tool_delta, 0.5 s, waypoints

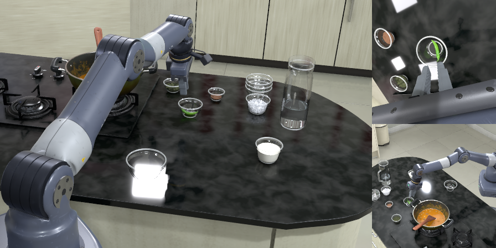R 25 770 1587, 11 96 25, -17 26 -95, 16. Camera 861, 2 49 87, 100 -4 0

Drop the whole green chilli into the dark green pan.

R515508559497499500500
